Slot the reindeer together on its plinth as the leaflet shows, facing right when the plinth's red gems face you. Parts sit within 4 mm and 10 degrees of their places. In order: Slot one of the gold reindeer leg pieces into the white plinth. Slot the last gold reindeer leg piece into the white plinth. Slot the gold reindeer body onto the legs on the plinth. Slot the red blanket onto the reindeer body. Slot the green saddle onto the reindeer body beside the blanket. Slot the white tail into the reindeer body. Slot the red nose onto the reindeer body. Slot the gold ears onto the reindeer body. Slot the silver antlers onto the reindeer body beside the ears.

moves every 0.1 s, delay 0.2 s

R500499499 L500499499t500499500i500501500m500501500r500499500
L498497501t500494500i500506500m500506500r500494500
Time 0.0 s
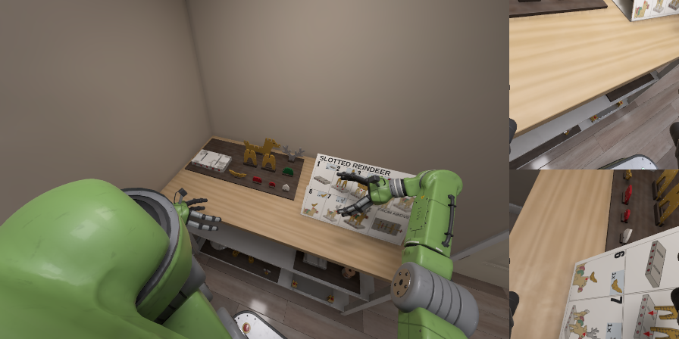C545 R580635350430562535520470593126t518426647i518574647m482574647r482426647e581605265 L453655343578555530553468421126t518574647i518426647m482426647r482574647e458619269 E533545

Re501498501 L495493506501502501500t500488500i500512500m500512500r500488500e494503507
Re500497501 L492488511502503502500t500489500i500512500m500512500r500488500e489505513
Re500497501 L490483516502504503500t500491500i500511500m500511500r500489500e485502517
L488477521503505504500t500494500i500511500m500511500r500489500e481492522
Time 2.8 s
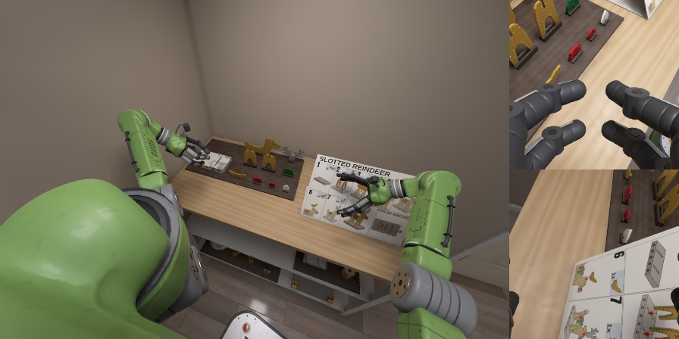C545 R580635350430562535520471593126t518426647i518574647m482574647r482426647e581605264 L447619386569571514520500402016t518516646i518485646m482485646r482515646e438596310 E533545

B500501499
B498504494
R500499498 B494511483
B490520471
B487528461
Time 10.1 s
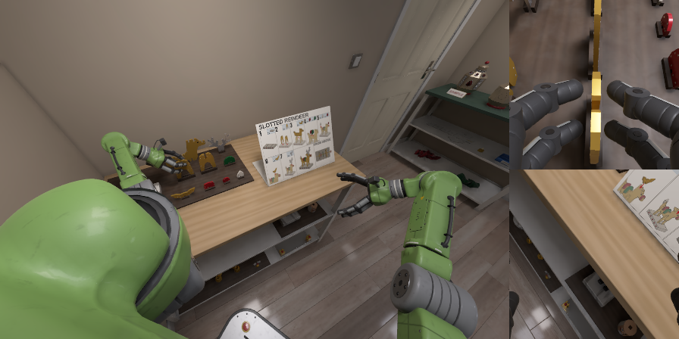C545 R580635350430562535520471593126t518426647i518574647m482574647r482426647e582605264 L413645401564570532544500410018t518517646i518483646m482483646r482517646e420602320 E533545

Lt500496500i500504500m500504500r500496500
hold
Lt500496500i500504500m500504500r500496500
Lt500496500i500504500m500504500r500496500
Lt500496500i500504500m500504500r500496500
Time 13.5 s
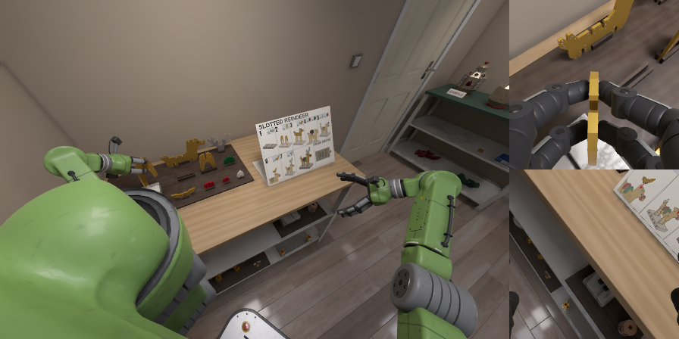C545 R580635350430562535520471593126t518426647i518574647m482574647r482426647e582605265 L384624378515571569598500478000t518508646i518491646m482492646r482508646e429614292 E533545

L477509481500481501500
L477511480500481501500
L476511480500481500500
L475511480500481500500
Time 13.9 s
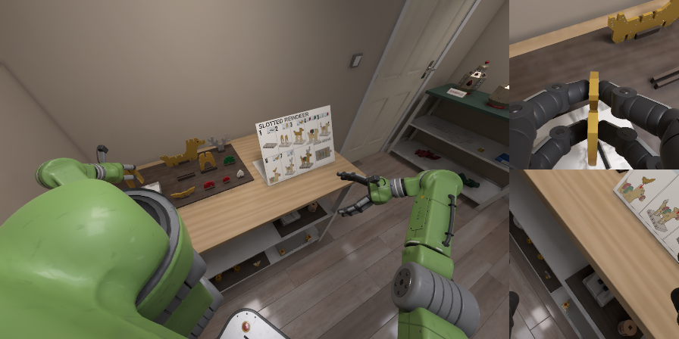C545 R580634350430562535520470593126t518426647i518574647m482574647r482426647e582604265 L374627371495571571600500506000t518508646i518491646m482492646r482508646e432619286 E533545

L476511482500483501500
L478510483500485501500t500485492i500523487m500521489r500479489
L481507486500489500500
L486505489500493500500
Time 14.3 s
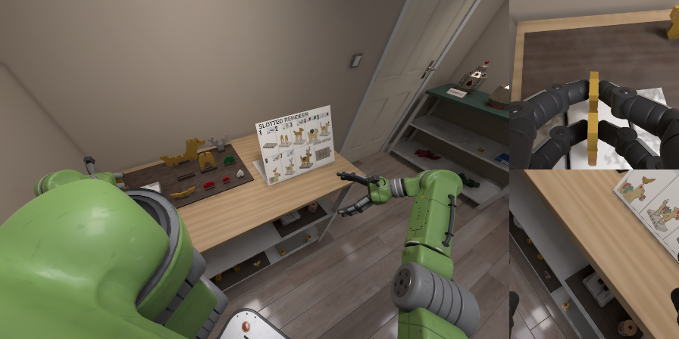C545 R580634350430562535520471593126t518426647i518574647m482574647r482426647e581604265 L363632363476571567594501533000t518508646i518491646m482492646r482508646e435623283 E533545

L492503493
L497501496
hold
hold
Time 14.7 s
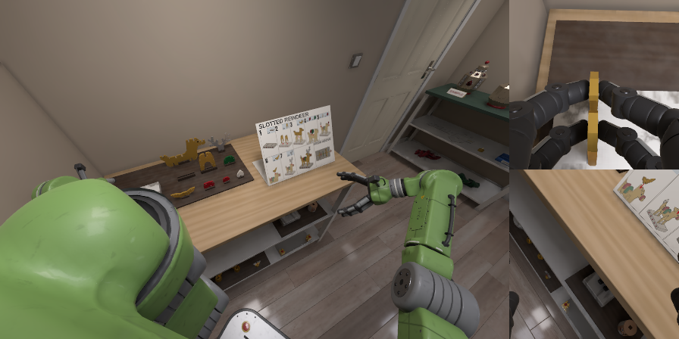C545 R580634350430562535520471593126t518426647i518574647m482574647r482426647e582604265 L356635358469571564590501544000t518508646i518491646m482492646r482508646e435624282 E533545

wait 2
L500500499
L500502498501499501500
L500503498
L500503499
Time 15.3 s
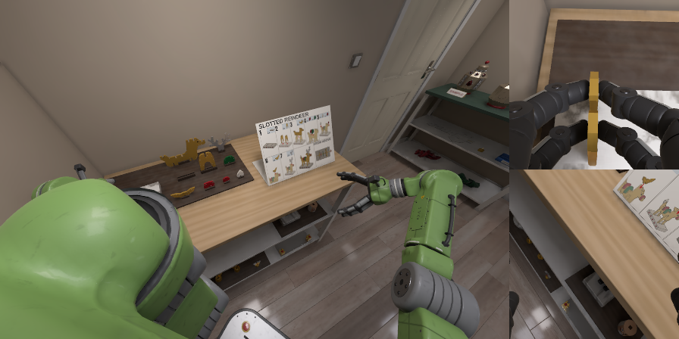C545 R580634350430562535520471593126t518426647i518574647m482574647r482426647e582604265 L356636358468570563590501544000t518508646i518491646m482492646r482508646e435624282 E533545

L500503499500500501500
L500504499
L500505498
L500505498
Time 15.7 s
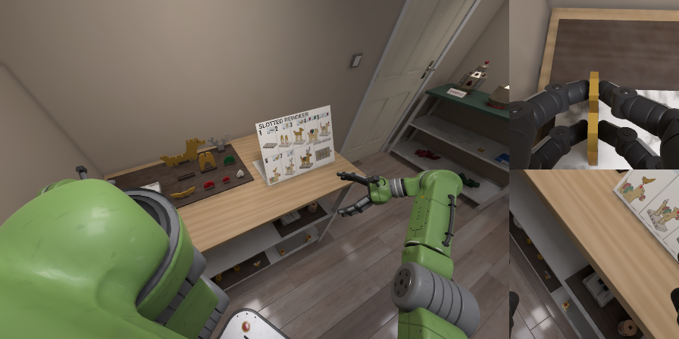C545 R580635350430562535520471593126t518426647i518574647m482574647r482426647e582604265 L355637358467570564590502544000t518508646i518491646m482492646r482508646e436625281 E533545

L500504498
L500504499
L500504499
L500504498
